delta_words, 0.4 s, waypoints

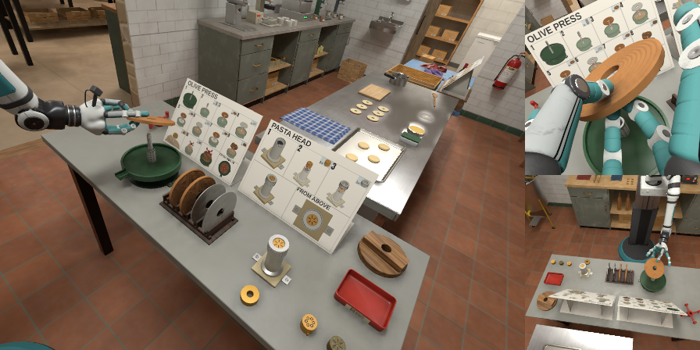R -347 476 792, 78 26 58, -1 92 -40, 7, tips 0 -11 146, 89 -29 145, 7 10 146, -7 10 146, -89 -29 145. Base. Camera 739, 9 63 77, 99 -14 0

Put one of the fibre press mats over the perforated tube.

R left 33 down 40 away 28 tipaway 21 cw 13 close 7t500519487i500500500m493485490r507486491l500500500 B500500500
